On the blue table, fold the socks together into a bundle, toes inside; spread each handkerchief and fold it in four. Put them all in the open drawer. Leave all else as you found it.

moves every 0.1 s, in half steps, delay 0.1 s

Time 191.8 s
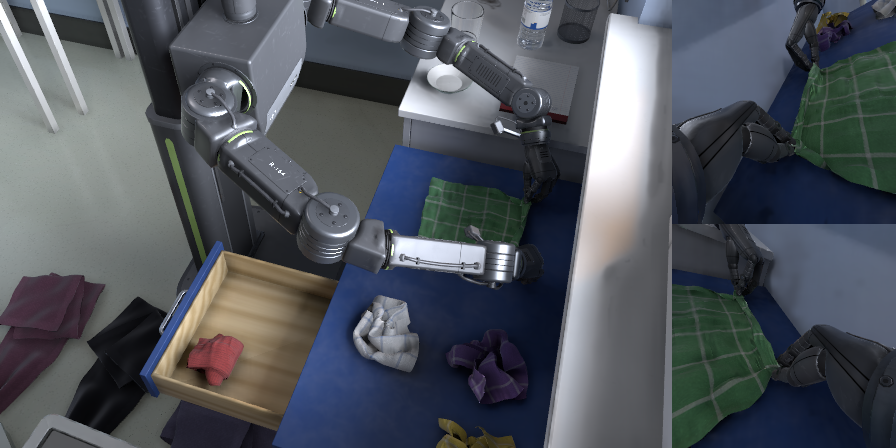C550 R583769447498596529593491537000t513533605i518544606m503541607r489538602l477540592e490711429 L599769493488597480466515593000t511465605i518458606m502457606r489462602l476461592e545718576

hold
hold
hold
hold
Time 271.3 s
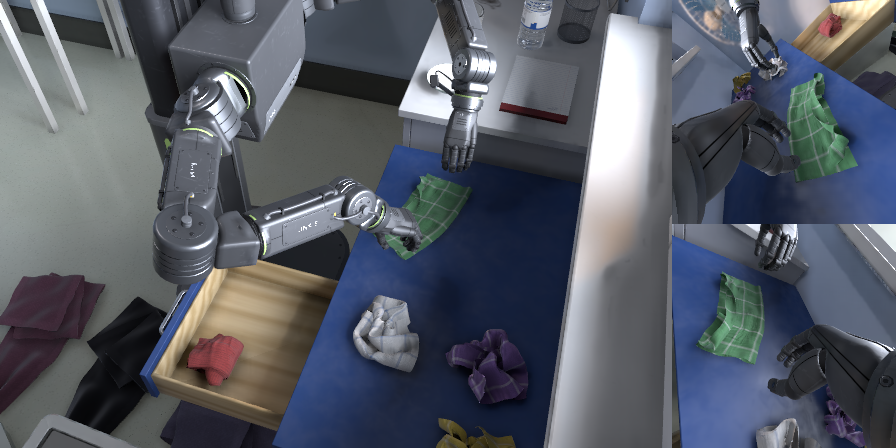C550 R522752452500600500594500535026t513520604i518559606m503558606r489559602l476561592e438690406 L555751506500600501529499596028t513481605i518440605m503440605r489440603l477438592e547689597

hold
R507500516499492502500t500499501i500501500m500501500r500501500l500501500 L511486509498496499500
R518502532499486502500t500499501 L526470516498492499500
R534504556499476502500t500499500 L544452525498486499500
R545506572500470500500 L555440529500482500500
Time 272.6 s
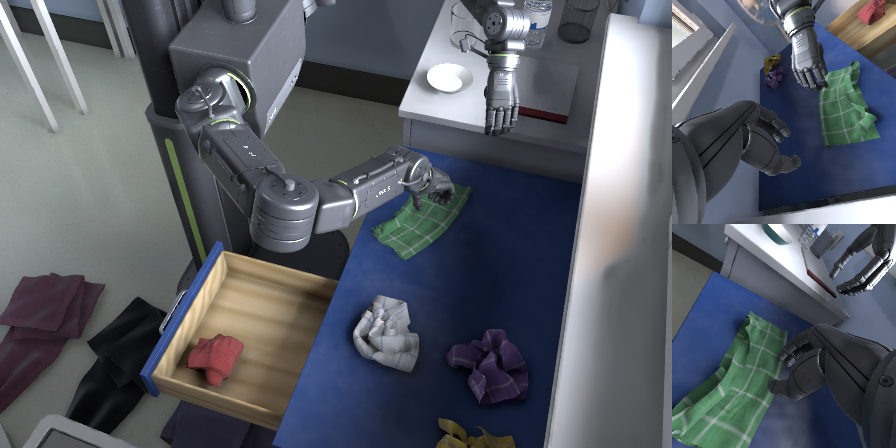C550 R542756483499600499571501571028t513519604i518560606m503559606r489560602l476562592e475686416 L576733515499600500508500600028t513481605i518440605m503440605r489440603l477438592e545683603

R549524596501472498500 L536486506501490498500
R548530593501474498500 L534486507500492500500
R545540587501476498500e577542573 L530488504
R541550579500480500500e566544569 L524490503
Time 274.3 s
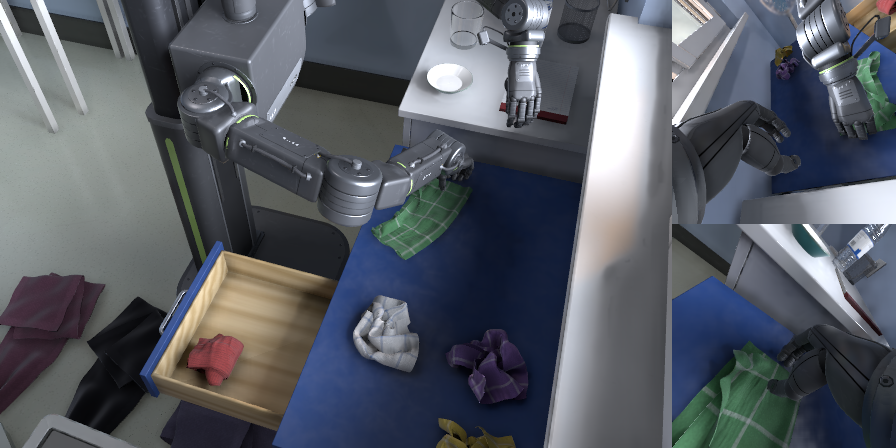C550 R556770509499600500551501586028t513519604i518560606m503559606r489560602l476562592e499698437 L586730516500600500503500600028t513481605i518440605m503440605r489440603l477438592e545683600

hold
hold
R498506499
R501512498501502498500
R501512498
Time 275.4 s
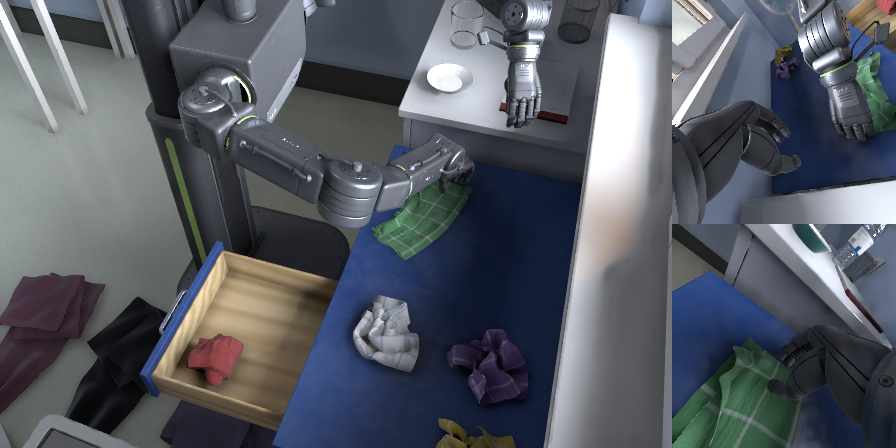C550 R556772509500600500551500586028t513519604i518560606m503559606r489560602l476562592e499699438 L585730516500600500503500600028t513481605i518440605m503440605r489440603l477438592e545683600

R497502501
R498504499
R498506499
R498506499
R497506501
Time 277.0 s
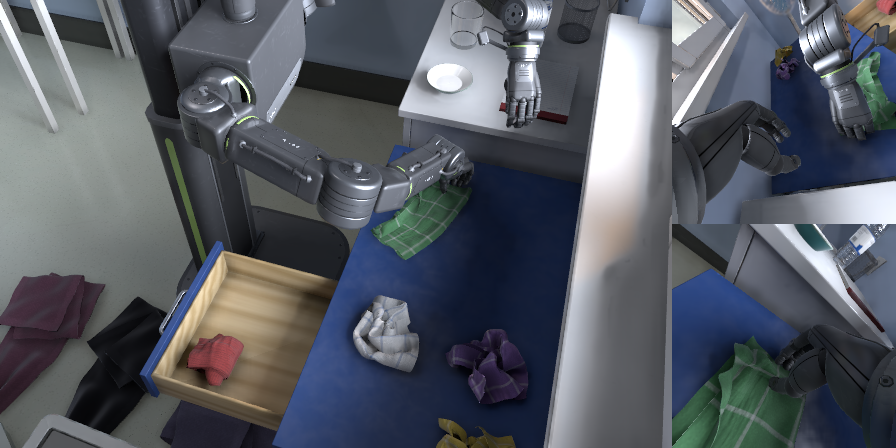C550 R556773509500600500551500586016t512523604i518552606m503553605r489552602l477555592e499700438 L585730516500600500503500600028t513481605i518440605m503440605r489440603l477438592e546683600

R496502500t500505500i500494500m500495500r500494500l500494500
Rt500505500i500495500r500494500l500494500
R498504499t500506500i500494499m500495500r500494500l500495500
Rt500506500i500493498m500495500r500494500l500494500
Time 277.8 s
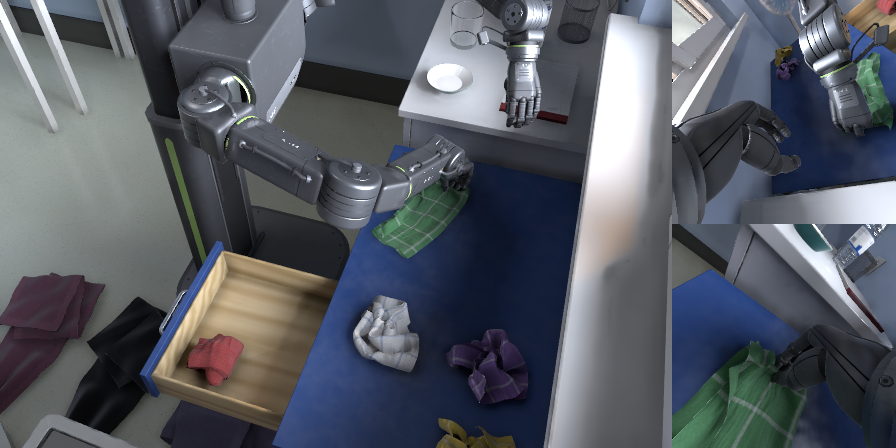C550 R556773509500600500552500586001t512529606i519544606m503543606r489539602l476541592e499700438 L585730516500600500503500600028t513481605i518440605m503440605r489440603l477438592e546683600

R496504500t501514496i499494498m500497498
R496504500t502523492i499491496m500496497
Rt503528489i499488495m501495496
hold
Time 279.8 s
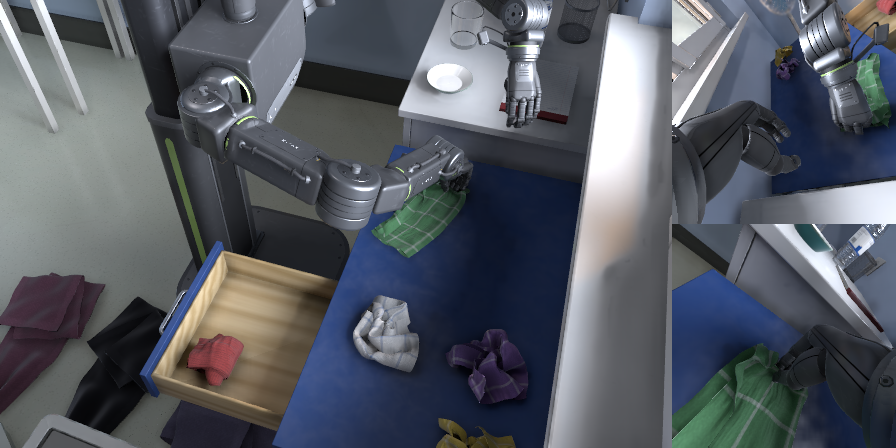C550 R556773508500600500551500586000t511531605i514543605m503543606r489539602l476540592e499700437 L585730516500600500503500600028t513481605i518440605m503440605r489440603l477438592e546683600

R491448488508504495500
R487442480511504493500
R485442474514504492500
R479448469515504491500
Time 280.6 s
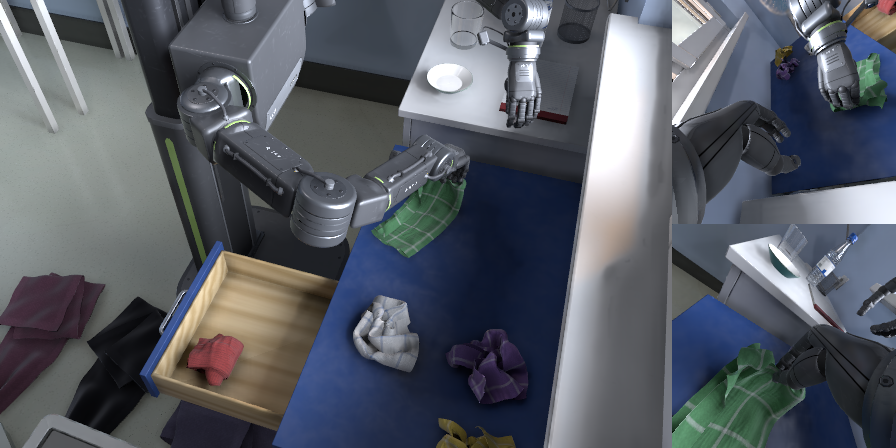C550 R552758501509599512555485582000t511531605i514543605m503543606r489538602l476540592e488695424 L585730516500600500503500600028t513481605i518440605m503440605r489440603l477438592e545683600

R477482469511504493500
R485490482
hold
hold
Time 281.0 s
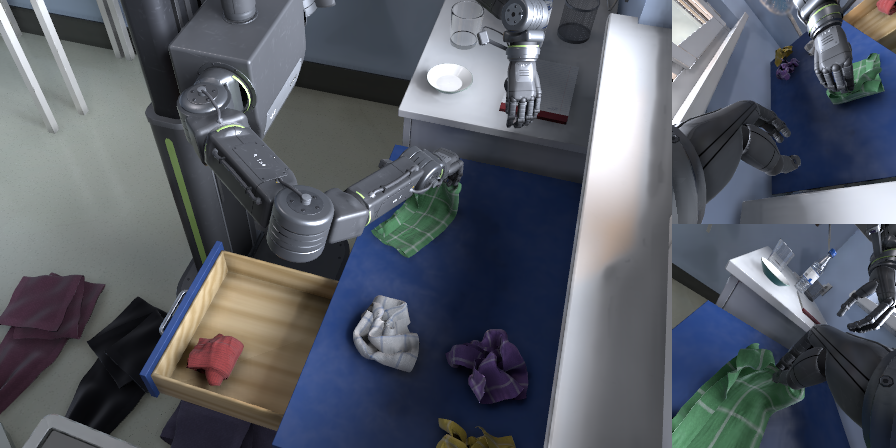C550 R548754495514597519556477580000t511531605i514543605m503543606r489538602l476540592e480696418 L585730516500600500503500600028t513481605i518440605m503440605r489440603l477438592e545683600

hold
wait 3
R498500503
hold
hold
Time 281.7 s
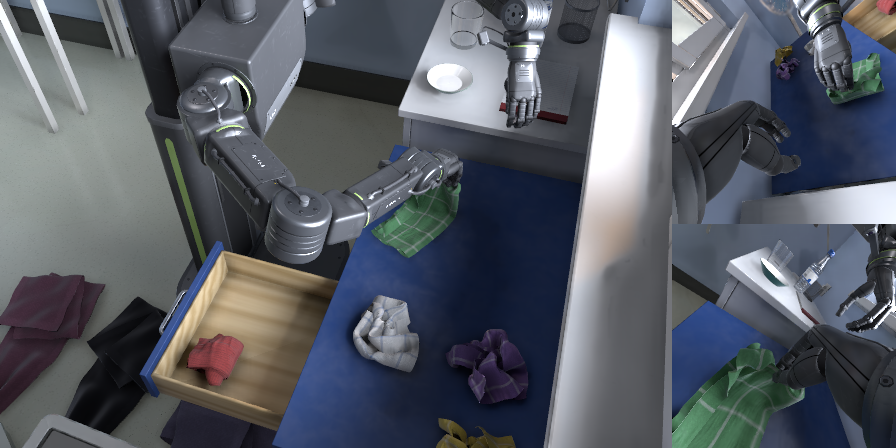C550 R548754495514597519556476579000t511531605i514543605m503543606r489538602l476540592e479696418 L585730516500600500503500600028t513481605i518440605m503440605r489440603l477438592e545683600

hold
R491498492504502498500
R482498484508504495500
R469498469512506491500
R462500463516508489500
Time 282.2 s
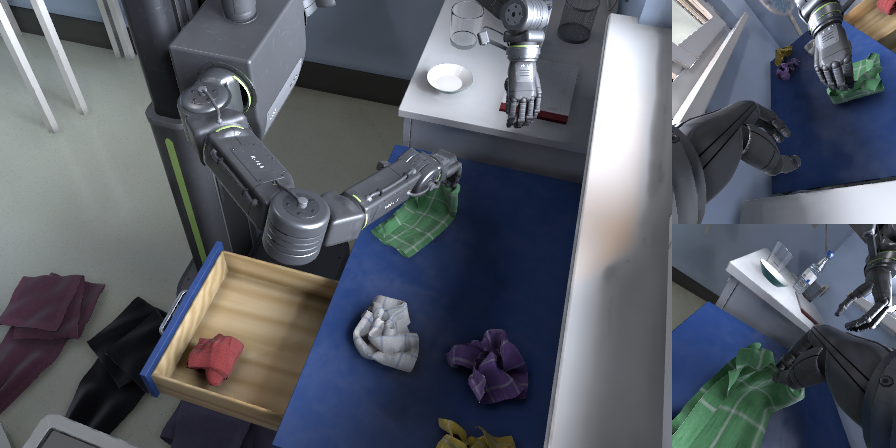C550 R547754494515597521556475579000t511531605i514543605m503543606r489538602l476540592e478696417 L585730516500600500503500600028t513481605i518440605m503440605r489440603l477438592e545683600

R456500457517510487500
R455500456517510487500
R453504457516508489500
R455510458515508488500
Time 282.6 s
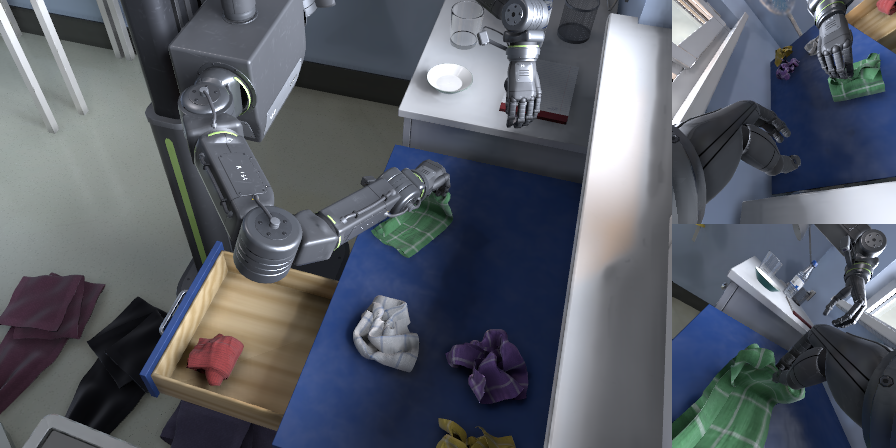C550 R541754488523593528558464573000t511531605i514543605m503543606r489538602l476540592e465700411 L585730516500600500503500600028t513481605i518440605m503440605r489440603l477438592e545683600

R459518460513506490500
R459526463513506490500
R461530464511506490500
R462534467511506490500
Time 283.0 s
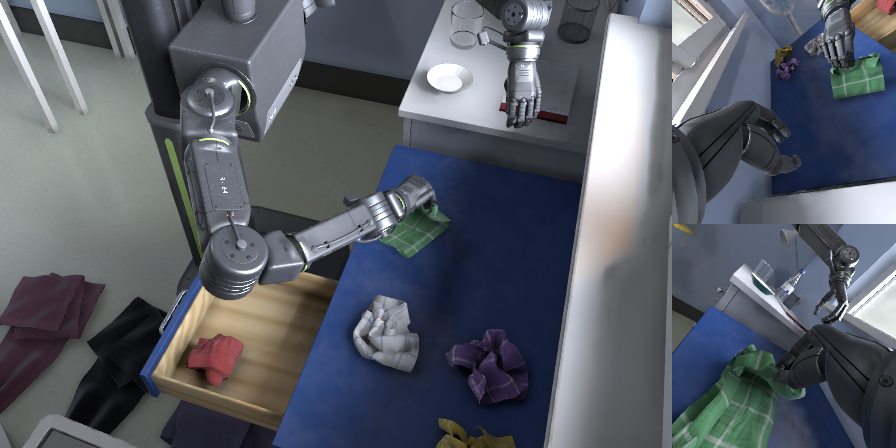C550 R535756481529589535558454567000t511531605i514543605m503543606r489538602l476540592e452707408 L585730516500600500503500600028t513481605i518440605m503440605r489440603l477438592e546683600

R462536467510504492500
R463538468510504492500
R466540467508502491500
R468540468507502493500
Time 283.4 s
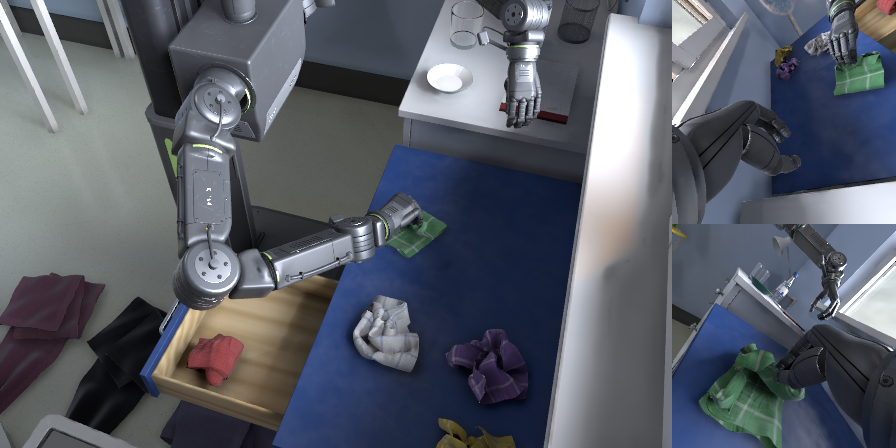C550 R529762476535585539558447562000t511531605i514543605m503543606r489538602l476540592e440715408 L585730516500600500503500600028t513481605i518440605m503440605r489440603l477438592e546683600

R472536476506502494500
R478528482503502495500
R487518490502502497500
R493508496
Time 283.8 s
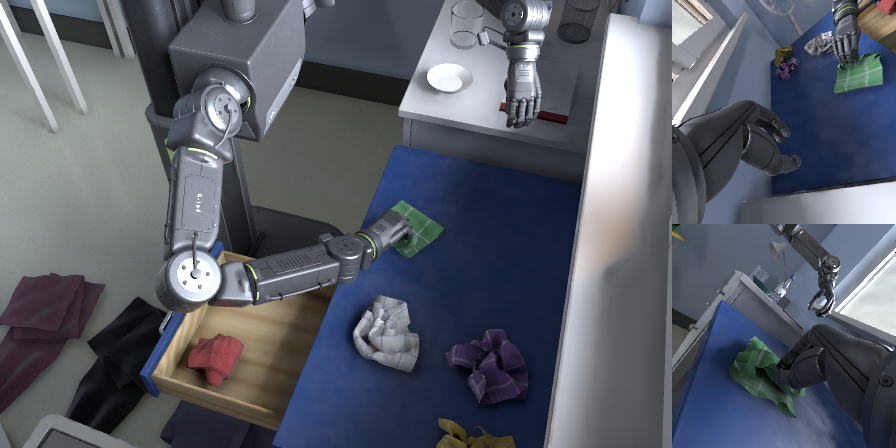C550 R524768471538582542556443560000t511531605i514543605m503543606r489538602l476540592e432720410 L585730516500600500503500600028t513481605i518440605m503440605r489440603l477438592e546683600

hold
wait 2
Rm501492496
R497498501t503516494i503493498m501498498r500505501l499505501
Rt502500498i503505500m501508499r500511501l498516501
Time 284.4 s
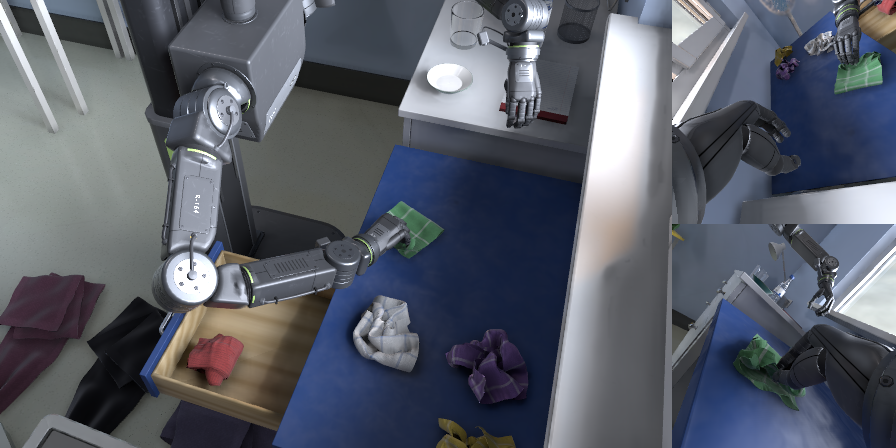C550 R524769471539582542556442559000t511531605i514543605m503543606r489538602l476540592e431721410 L585730516500600500503500600028t513481605i518440605m503440605r489440603l477438592e546683600

Rt502489500i503514500m501513500r500520502l500519500
Rt501486500i501517500m500515500r499518501l501514499
Rt500487500i501514499m500511500r501511499
Rt500494500i500506500m500505500r501505499l501505499
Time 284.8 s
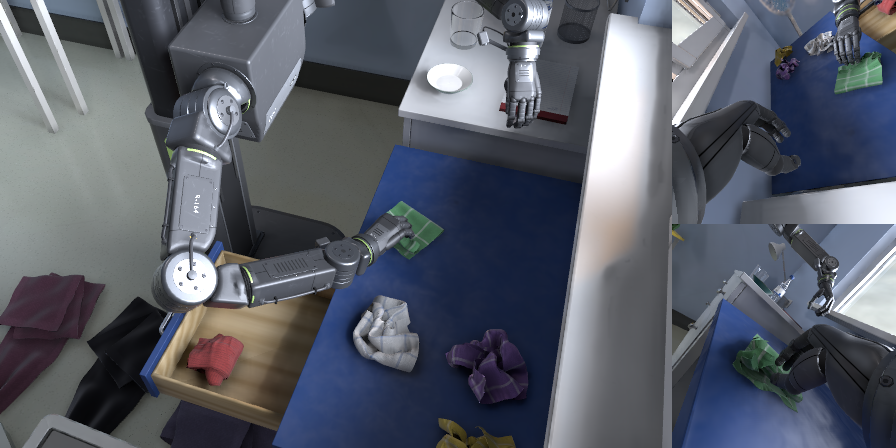C550 R524769470539582542556442559017t513524605i517554606m503555606r489555604l476557593e431721410 L585730516500600500503500600028t513481605i518440605m503440605r489440603l477438592e546683600

hold
Ri500499500r500501500
hold
Rt500501500
R498498499
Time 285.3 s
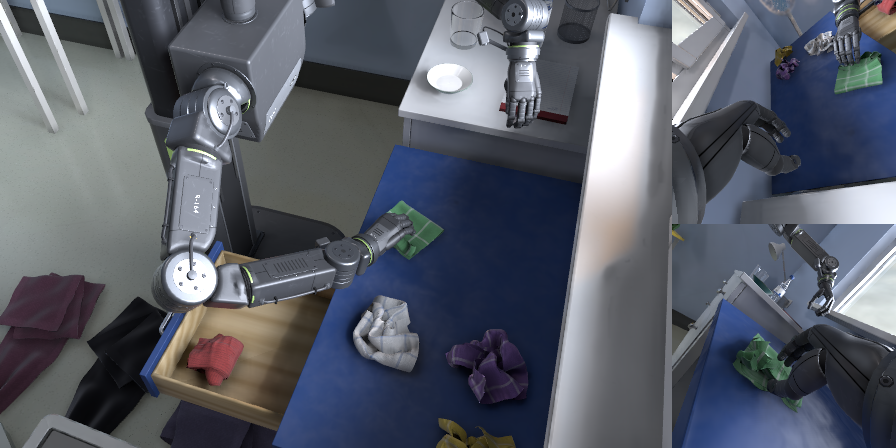C550 R524769470539582542556442559028t513518605i518559605m503560606r490560602l477562592e431721410 L585730516500600500503500600028t513481605i518440605m503440605r489440603l477438592e546683600

R497498498e493506503
R493496496
R491494495
R490492494
R487488490
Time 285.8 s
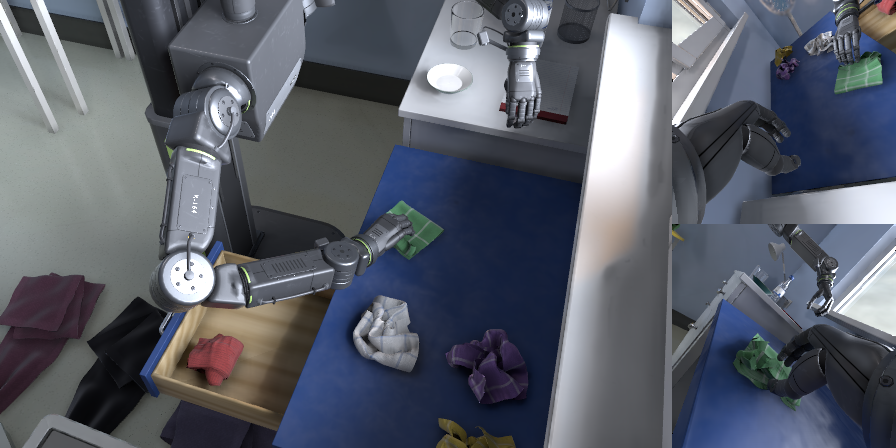C550 R523769470539582542556442559028t513519605i518559605m503560606r490560602l477562592e430721411 L585730516500600500503500600028t513481605i518440605m503440605r489440603l477438592e546683600

R485484486496500502500
R483480482492500505500e484474492
R483472482488498509500
R483462485484498514500
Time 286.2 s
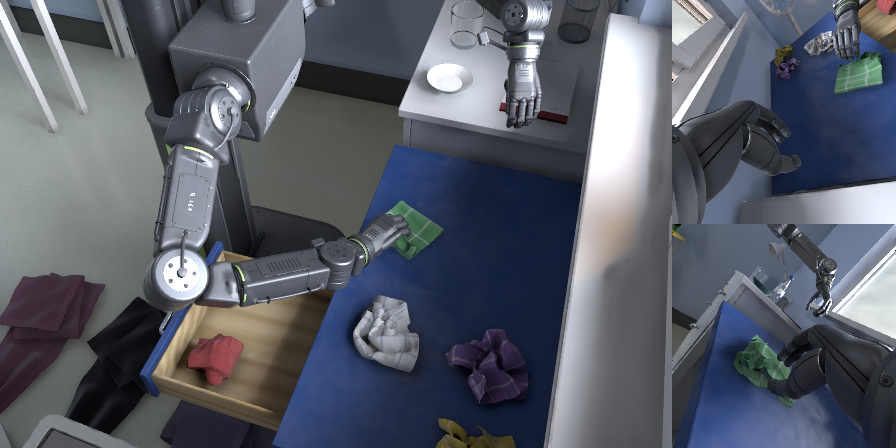C550 R521767468538583541557444560028t513519605i518559605m503560606r490560602l477562592e427718410 L585730516500600500503500600028t513481605i518440605m503440605r489440603l477438592e546683600

R487452490482498517500
R491448495481500519500
R497452501482500517500
R501460503484502514500
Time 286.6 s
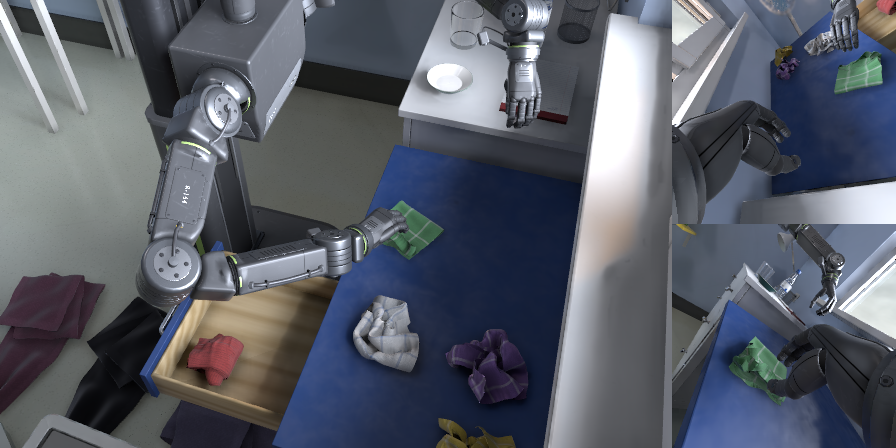C550 R518760465531589533561455565028t513519605i518559605m503560606r490560602l477562592e427710408 L585730516500600500503500600028t513481605i518440605m503440605r489440603l477438592e546683600

R502474504489502510500
hold
hold
hold
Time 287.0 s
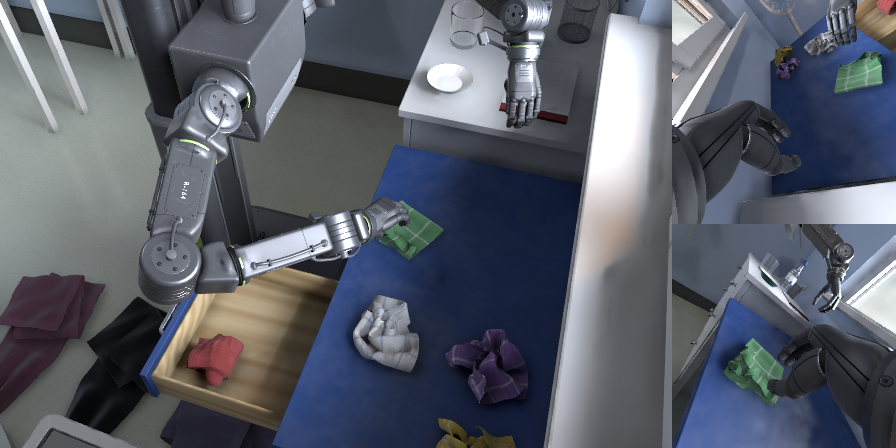C550 R519755465525593526564464568028t513519605i518559605m503560606r490560602l477562592e428707407 L585730516500600500503500600028t513481605i518440605m503440605r489440603l477438592e546683600

hold
hold
R497500505497500501500t500495500i500505500m500505500r500505500l500505500 L490506496500504500500t500506500i500494500m500495500r500494500l500494500
R496500510496500502500t500489500i500511500m500511500r500511500l500509500 L480516490500510500500t500512500i500489500m500489500r500488500l500489500
R495500516495502504500t500486500i500514500m500514500r500513500l500513500 L468528483500518500500t500516500i500484500m500484500r501486500l501487499
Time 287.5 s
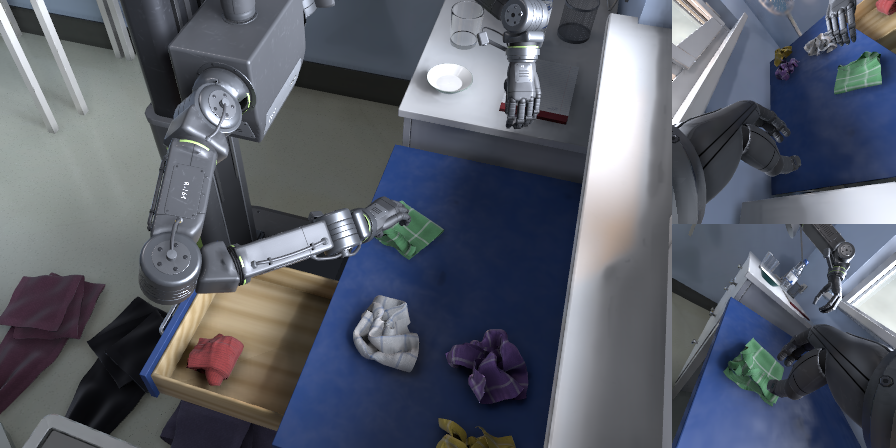C550 R519755465524594526564465568032t513517605i518562605m503562606r490562603l477565592e428707407 L585731516500600500504500600033t513483605i518437605m503438605r489437603l477435592e546683600

R493500519494502506500r500510500 L458538477500524500500t500517500i500484500m500484500r500484500l501487497
R494500522493504507500 L453544473500528500500
R494500522493504507500 L450544471500528500500r500493499l500495498e507520476
R496500521493504507500 L451544470500528500500
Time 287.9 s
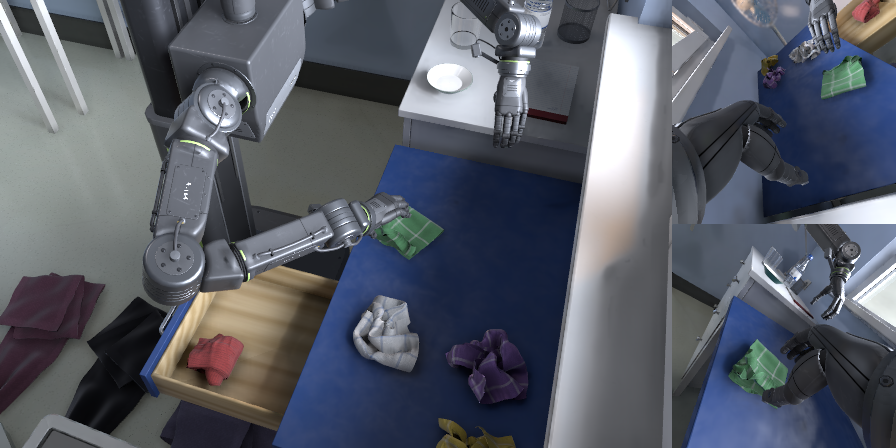C550 R518755468521595522566469568056t513505605i518574605m503574606r489574603l476576591e430708407 L578737512500600500517500599068t512501605i518420605m503420606r489420603l477421590e546686598

R497502520491504506500 L451544470500528500500
R499502521491502506500 L451546470500528500500
R499504521490502508500 L451546470500528500500
R502504520492502509500 L451544470500528500500
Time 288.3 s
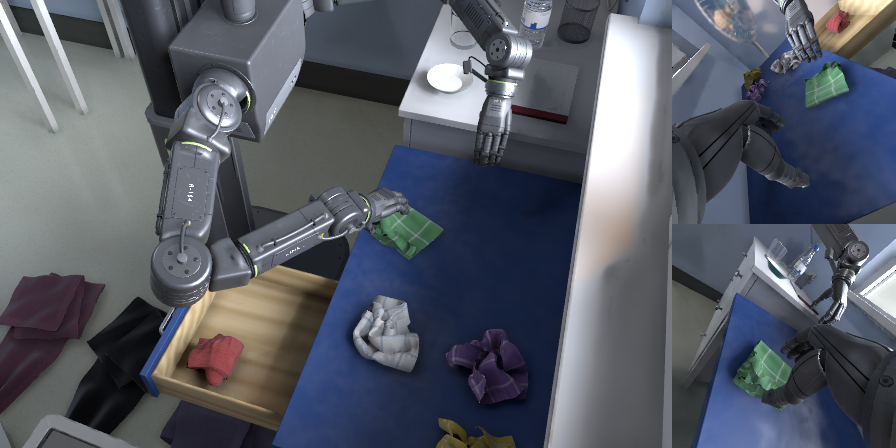C550 R517756471518597518569475568057t513505605i518574605m503574606r489574603l477576591e432709407 L571744506500600500532500595070t512503605i518419605m503420605r490419602l477420589e548690594

R502504520492502509500 L452544468500526500500
R503504518492502509500 L452544468500526500500
R506504518490502508500e534510502 L450544467500526500500e504524460
R507506516490504508500 L450542467500526500500e502518459
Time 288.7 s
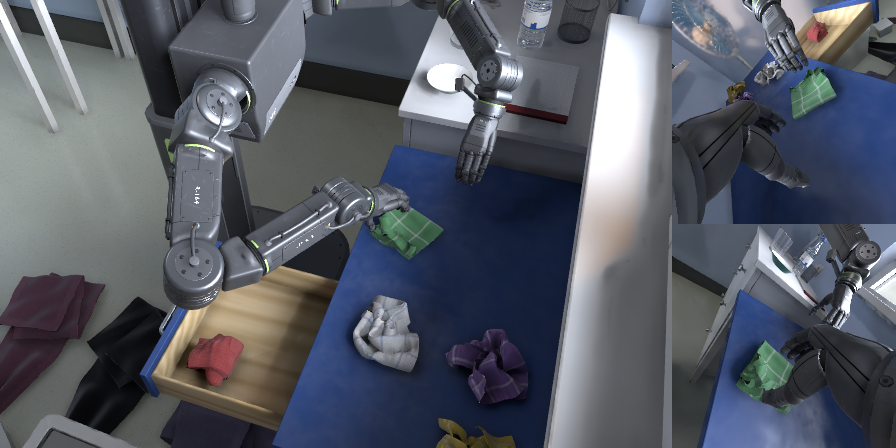C550 R518757474513598513571482568057t513505605i518574605m503574606r489574603l477576591e437712407 L563752501500600501546499589070t512503605i518419605m503420605r490419602l477420589e548694588

R509508515490504508500 L449538464501528498500e501516453
R511512516490502508500 L448536463501528498500
R511514516490502508500 L448538463504526498500
R511520516491502511500 L453544466504524498500
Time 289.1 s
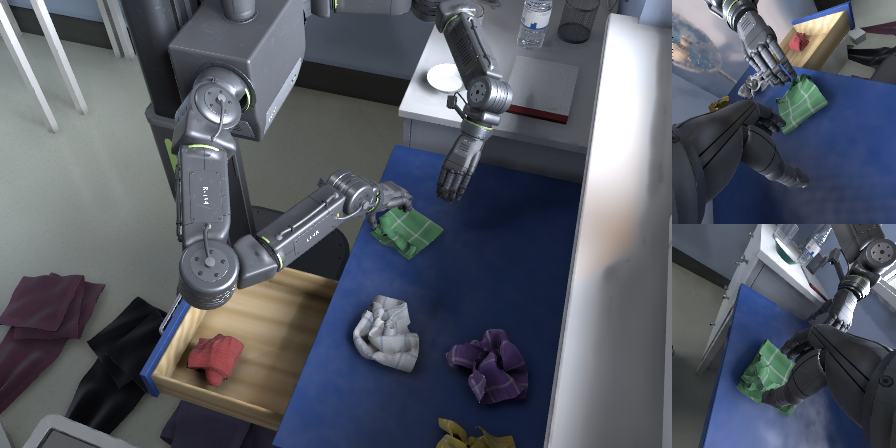C550 R519759476508599507572489568057t513505605i518574605m503574606r489574603l477576591e442713408 L555759495501600501560498580070t512503605i518419605m503420605r490419602l477420589e549697581

R509528512491502511500 L460550470504520498500
R506542509489500510500 L474554482501514498500
R503552507490500508500 L485554491
R501552506 L494546499
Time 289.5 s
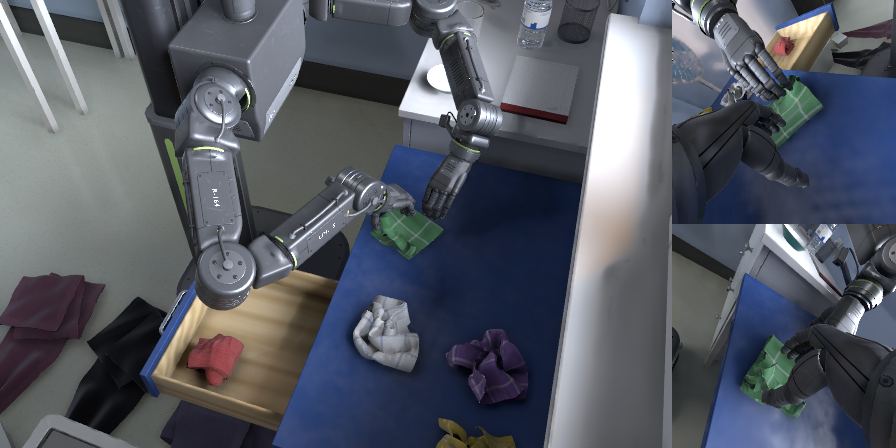C550 R521764478502600502573497568057t513505605i518574605m503574606r489574603l477576591e448717410 L549767490502600503568496573070t512503605i518419605m503420605r490419602l477420589e548702574

R499542502 L497534501
R499526502499500502500 L499520502
hold
hold
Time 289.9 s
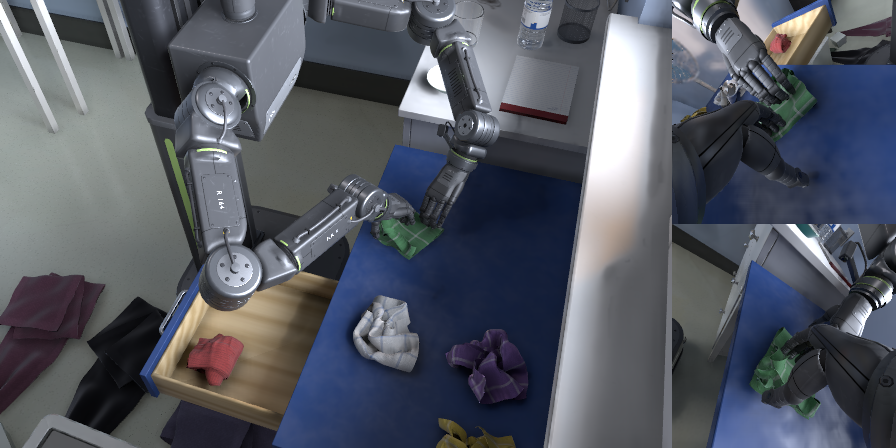C550 R521771478500600500573500568057t513505605i518574605m503574606r489574603l477576591e450720411 L548772490502600502568497573070t512503605i518419605m503420605r490419602l477420589e547706572

R499500502 Lm501499500
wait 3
R497498498 Lm500500501
R491500495
R486500489
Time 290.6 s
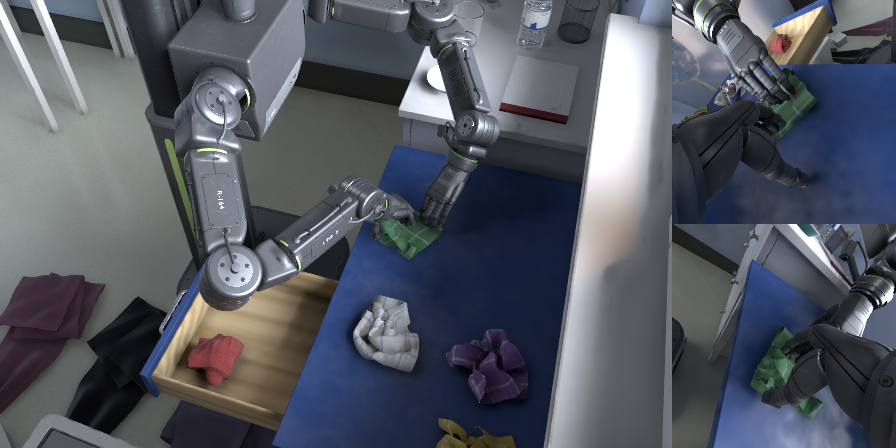C550 R521771478500600500573500568057t513505605i518574605m503574606r489574603l477576591e450720411 L548772490502600502568497573071t512503605i518419605m504419605r490419602l477420589e547707572

R481500486
R478500482
R478500482 Lm500499501
R478500482
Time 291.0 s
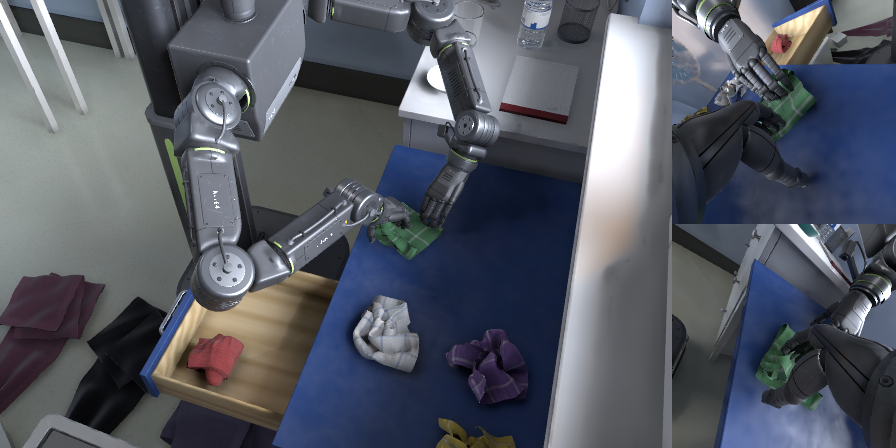C550 R518771475500600500573500568057t513505605i518574605m503574606r489574603l477576591e446719410 L548772490502600502568497573071t512503605i518419605m503419605r490419602l477420589e547707572

R478500482 Li499500501
R478500482 Lm500499501
R478500482
R477500481
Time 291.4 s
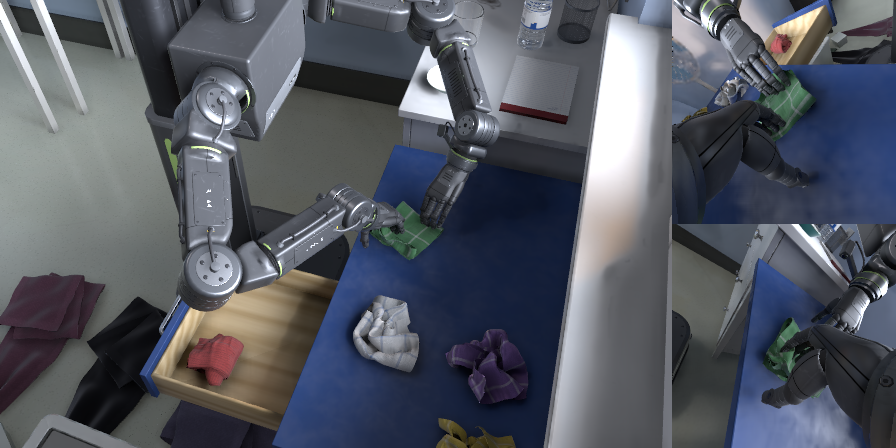C550 R515771472500600500573500568057t513505605i518574605m503574606r489574603l477576591e442716409 L548772490502600502568497573071t512503605i517419606m503419605r490419602l477420589e547707573

R477502481
R477502481 Li500500499
R478500482
R482500484 Li501500499
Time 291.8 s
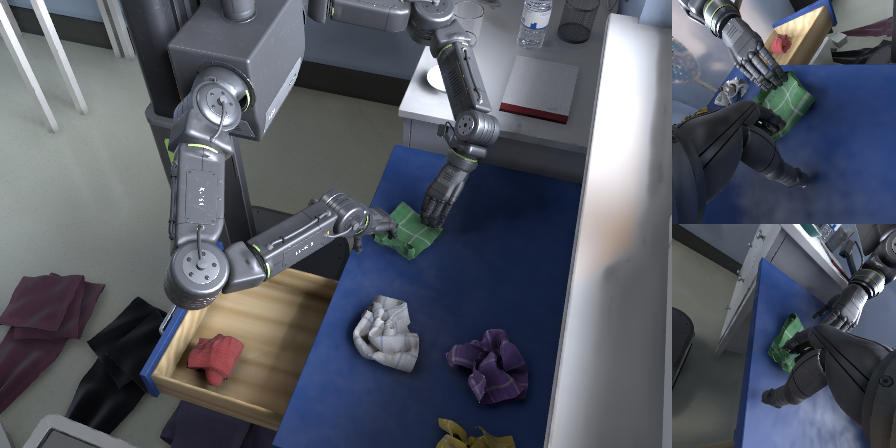C550 R511772469500600500573500568057t513505605i518574605m503574606r489574603l477576591e437714408 L548772490502600502568497573071t512503605i517419606m503419605r490419602l477420589e547707573

R486500489
R493500493 Li501501500
hold
hold
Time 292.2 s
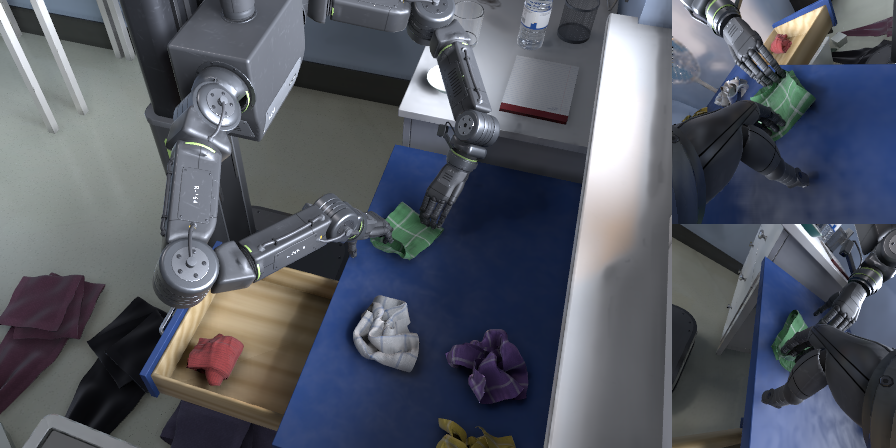C550 R509772467500600500573500568057t513505605i518574605m503575606r489574603l477576591e434712407 L548772490502600502568497573071t512503605i518419605m503419605r490419602l477420589e547707573

hold
R493496493497500501500
R487490487 Li499501501
R492474483
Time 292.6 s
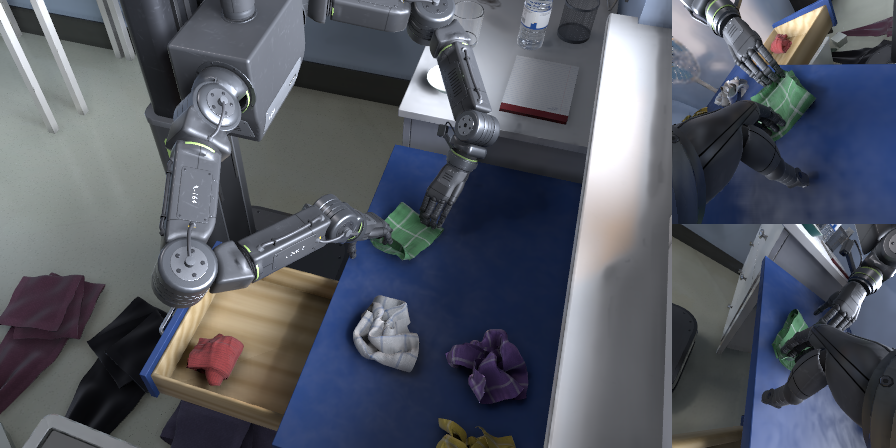C550 R508772466500600500573500568057t513505605i518574605m503575606r489574603l477576591e433711407 L548772490502600502568497573071t512503605i518419605m503419605r490419602l477420589e547707573

R499458486
R515448488
R528448493 Li500501500
R540456499
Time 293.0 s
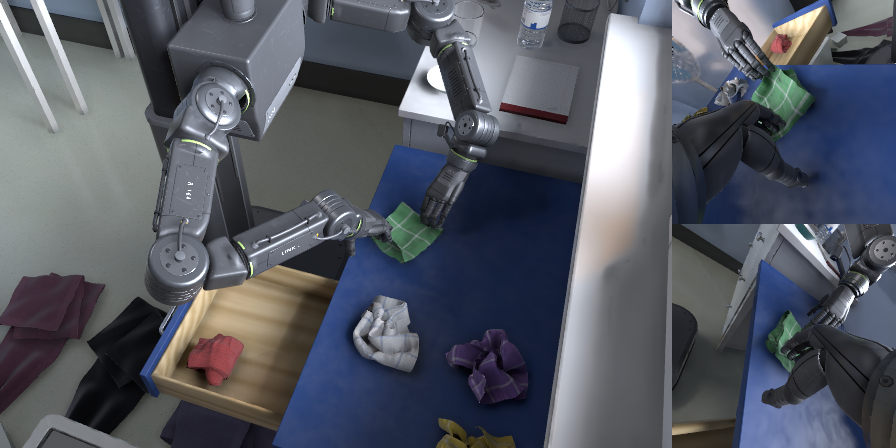C550 R508765463500600499573501568057t513505605i518574605m503575606r489574603l477576591e431708407 L548772490502600502568497573071t512503605i517419606m503419605r490419602l477420589e547707573

R548466506
R545476507
R535486508
R522492506
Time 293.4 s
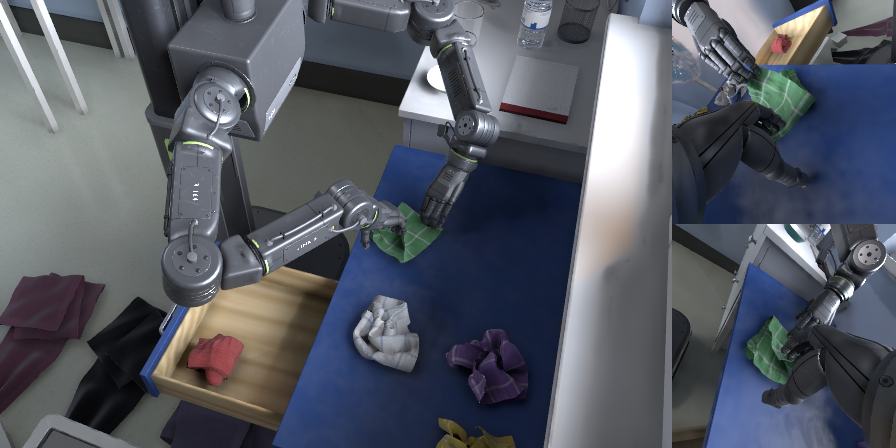C550 R516760463500600499573501568057t513505605i518574605m503575606r489574603l477576591e437709407 L548772490502600502568497573071t512503605i517419606m503419605r490419602l477420589e547707572

Li501501499
R503498502
hold
hold
hold
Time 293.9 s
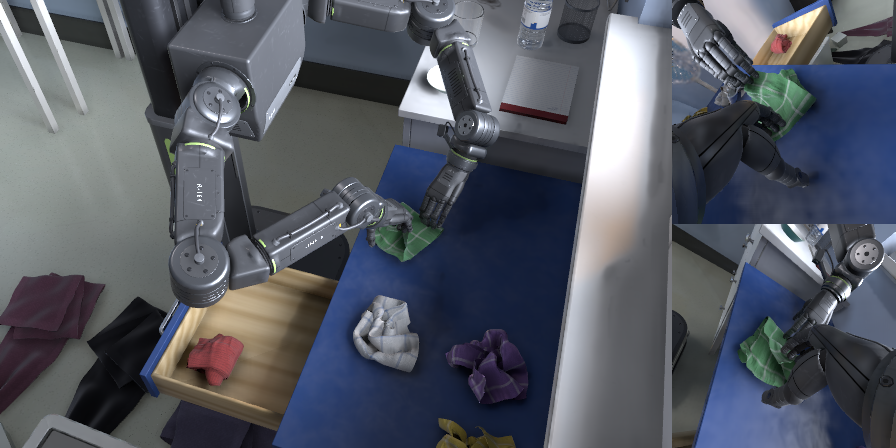C550 R518759464500600499573501568057t513505605i518574605m503575606r489574603l477576591e440710407 L548772490502600502568497573070t512503605i518420605m503419605r490419602l477420589e547707573

R497506498500502500500 Li500500501
R493512496
R489520491 Lm500499500
R487524490 Li499500500
R485528486501500498500
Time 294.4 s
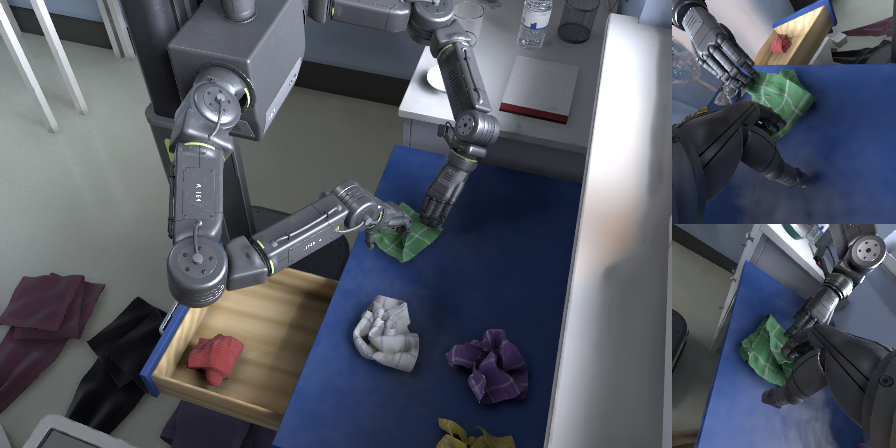C550 R517761463500600499574501567057t513505605i518574605m503575606r489574603l477576591e439710407 L548772490502600502568497573071t512503605i518419605m503419605r490419602l477420589e547707573

R485530486
R486530484
R486530484
R486530484 Lm500499501
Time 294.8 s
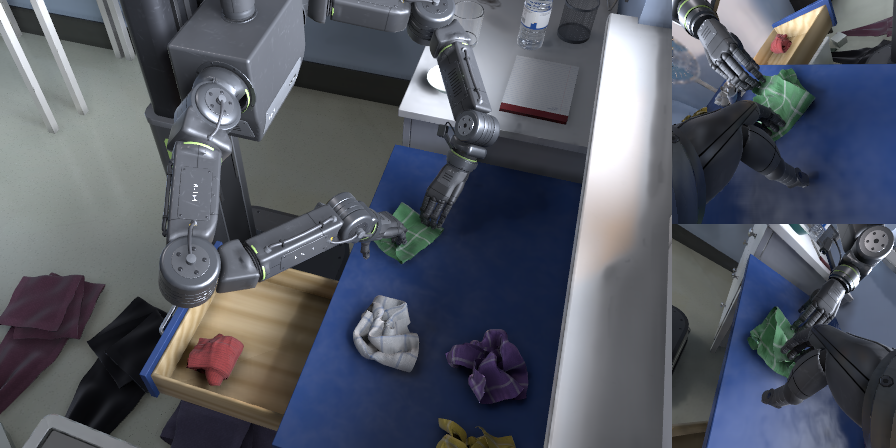C550 R515766460500600500574500567057t513505605i518574605m503575606r489574603l477576591e435710407 L548772490502600502568497573071t512503605i517419605m503419605r490419602l477420589e547707573

R484528483
R482520480
R480512476
R476506474
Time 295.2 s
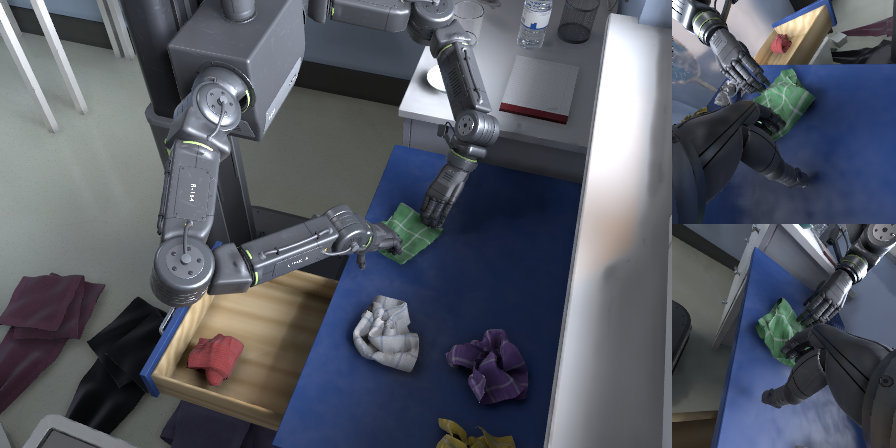C550 R512771457501600500574500567057t513505605i518574605m503575606r489574603l477576591e432710407 L548772490502600502568497573071t512503605i517419605m503419605r490419602l477420589e547707572

R476502474 Li501500501
R478500479
R483500485
R489500491
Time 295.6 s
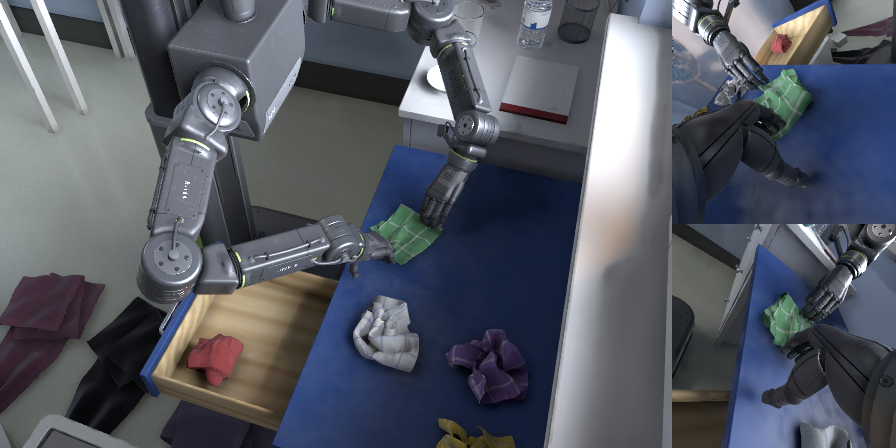C550 R509771453501600500574500567057t513505605i518574605m503575606r489574603l477576591e428707407 L548772490502600502568497573071t512503605i518419606m503419605r490419602l477420589e547707573

hold
Li500500499
hold
hold
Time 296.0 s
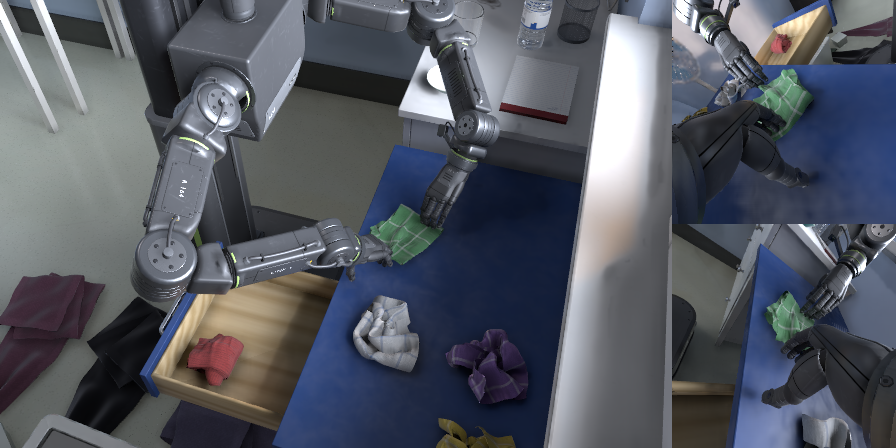C550 R507772452501600500574500567057t513505605i518574605m503575606r489574603l477576591e426706407 L548772490502600502568497573071t512503605i518419606m503419605r490419602l477420589e547707572

hold
R501486506503500499500
R505474510505500496500
R512462519510500492500
